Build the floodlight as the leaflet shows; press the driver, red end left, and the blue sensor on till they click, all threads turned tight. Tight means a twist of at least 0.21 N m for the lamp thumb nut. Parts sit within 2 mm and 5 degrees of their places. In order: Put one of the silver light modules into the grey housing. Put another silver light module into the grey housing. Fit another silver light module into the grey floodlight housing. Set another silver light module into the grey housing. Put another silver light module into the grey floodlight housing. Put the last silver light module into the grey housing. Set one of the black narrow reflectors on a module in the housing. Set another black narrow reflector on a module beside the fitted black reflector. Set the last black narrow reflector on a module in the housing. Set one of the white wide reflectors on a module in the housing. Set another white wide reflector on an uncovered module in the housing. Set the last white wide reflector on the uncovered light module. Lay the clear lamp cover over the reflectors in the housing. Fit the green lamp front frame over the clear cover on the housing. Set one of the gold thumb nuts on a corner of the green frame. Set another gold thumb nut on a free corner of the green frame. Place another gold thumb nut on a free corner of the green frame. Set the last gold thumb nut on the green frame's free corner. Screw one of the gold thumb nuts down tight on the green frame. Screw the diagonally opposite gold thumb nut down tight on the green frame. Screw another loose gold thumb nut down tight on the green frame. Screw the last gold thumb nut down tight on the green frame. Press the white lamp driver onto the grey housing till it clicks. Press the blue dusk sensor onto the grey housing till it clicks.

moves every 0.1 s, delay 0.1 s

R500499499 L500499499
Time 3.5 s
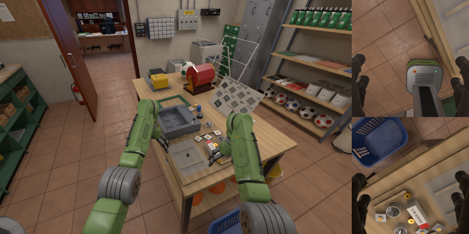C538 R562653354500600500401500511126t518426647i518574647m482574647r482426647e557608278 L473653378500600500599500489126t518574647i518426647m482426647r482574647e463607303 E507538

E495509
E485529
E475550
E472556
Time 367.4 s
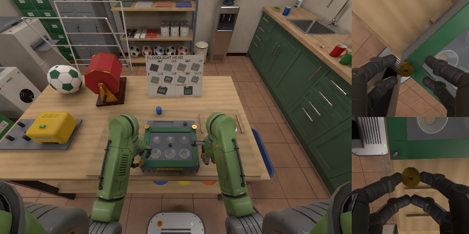C552 R539662318501600501500499600022t518482646i518520647m482507642r482493642e552628249 L460662319500600500570500571041t518529647i518472647m482472646r482528646e454623244 E500552

R486505488t501512495i499484494 L473502540
R494504495i498484494 L472503536
R497501498499500501500i498484494 L473503530
Ri498483494m500497499r500503499 L480502521
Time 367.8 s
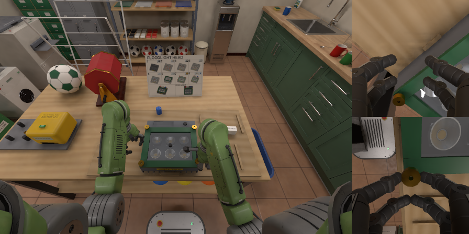C552 R533664313501600500500500600022t519482646i518520647m482507642r482493642e553629244 L449663334500600499570500571041t518528647i518472647m482472646r482528646e453622259 E500552

Ri499482493 L487501513
Ri499482493 L494499506
Ri499482493
Ri499483493r500503498
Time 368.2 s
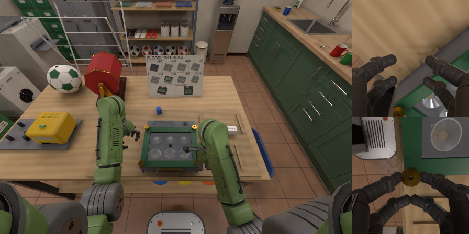C552 R533664313500600500500500600022t519482646i518520647m482507642r482494642e553629244 L444664340500600500570500571041t518528647i518472647m482472646r482528646e452621266 E500552

Ri499483493
L500500499
Rt500513495i499482493m500496498r500504498 L500500499
R500500499 L501500499
Ri499481493m500495498r500505498
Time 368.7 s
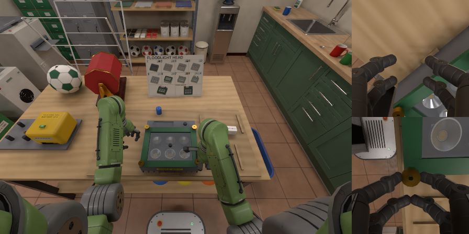C552 R533664313500600500500500600022t519482646i518520646m482507642r482494642e553629244 L444664340500600500570500571041t518528647i518472647m482472646r482528646e452622266 E500552

L501500499
Rt499514495i499481493
hold
Rt500513495
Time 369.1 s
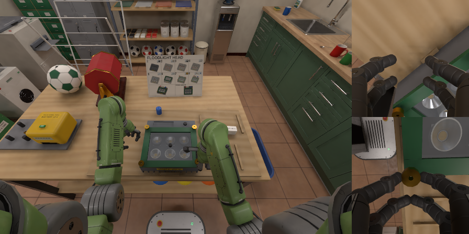C552 R533664313500600500500500600022t518482646i518520646m482506642r482494642e553629244 L444664340500600500570500571041t518528647i518472647m482472646r482528646e452622266 E500552

R500501499i500482494m500496499r500504499
R500504499
R501506498t500512495i500483494m500497499r500503499e501503498
R501507498i500484495m500498499r500502499e501502497
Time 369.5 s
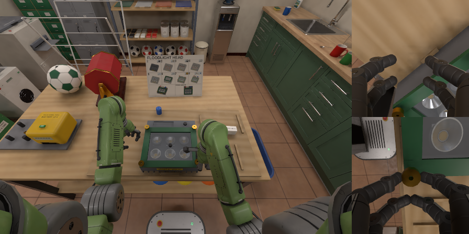C552 R533665313500600500500500600022t519483646i518520647m482506642r482494642e553630244 L444664340500600500570500571041t518528647i518472647m482472646r482528646e452622266 E500552

R500506498t500510496i500485495m500499499r500501499e501502498
R500503499m500500499e500501499
hold
Rt500511496i500484494m500498499r500502499
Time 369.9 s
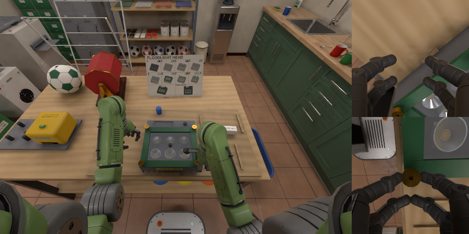C552 R533667313500600499500501600022t519483646i518521647m482507642r482493642e553630243 L444664340500600500570500571041t518528647i518472647m482472646r482528646e452622266 E500552

Rt500512495i500482493m500496498r500503498
R500501499i500481493m500495498r500504498 L502499501500499500500t500499499m500501500r500499500
R500502499 L505499504500496500500
R500504499t500513495 L510498509500492500500
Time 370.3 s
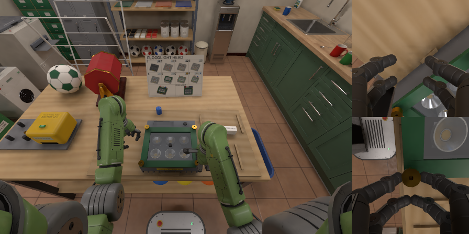C552 R533668313500600500500500600022t519483646i518520647m482507642r482494642e553630243 L445664340500600500570500571040t518528647i518472647m482472646r482528646e452622266 E500552

R500504499e500500498 L515497515500487500500
R500504499t500507498i500490497m500498499r500502499e501498498 L520496520500483500500
Rt501500500i500499500m500499500r500501500 L522496523500482500500
R499500499t500499500i500501500m500501500r500499500 L523497524500481500500
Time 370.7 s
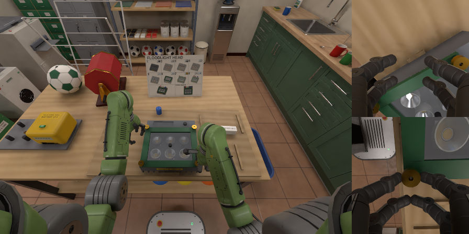C552 R533669313500600500500500600023t518482647i518521647m482507642r482494642e553630243 L451663348500600499554501584040t518527646i518472647m482472646r482528646e453621273 E500552

Rt500499500i500502500m500502500r500498500 L522497524501481500500
Rt500498500i500502500m500503500r500498500 L522498523501481500500
Rt500498500i500502500m500503500r500497500 L522499523501481499500
R500499499t500492500i500508500m500513503r500486503 L520503520501483499500
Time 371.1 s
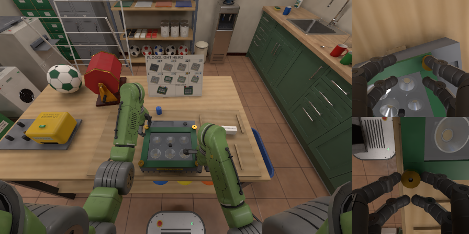C552 R533669313500600500500500600028t519480647i518523647m482509642r482492642e554630242 L461662358500600499529501596040t518527646i518472647m482473646r482528646e456621283 E500552

R500498499i500506500m500516504r500484504 L515510515501487500500
R500498501500487500500t500497499i500501499m500511503r500488503e500491500 L510515509501491500500
R500499506500463500500t500501500i500498500m500506502r500494502 L505515504
R498500508500446501500t500501500m500503501r500497501 L501511502501488500500i500503499m500502500r500498500
